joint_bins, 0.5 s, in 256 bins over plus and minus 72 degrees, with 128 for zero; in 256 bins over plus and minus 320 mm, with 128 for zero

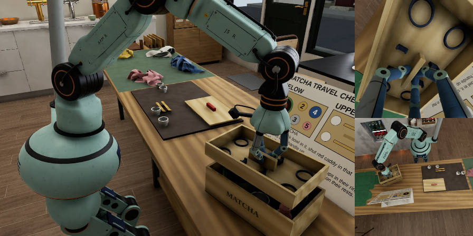R joints 48 36 79 7 60 -69, 376 -432 154, -1 1 -100, 96 29 -1, 5, tips 0 -16 145, 5 6 142, -5 6 142. Torso joints 255. Base. Camera -55 -878 583, 34 82 -47, 92 -39 -2

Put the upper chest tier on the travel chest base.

129 131 126 128 127 127 43 128 128 128 128 128 128 128 128 128 128 128 128 128
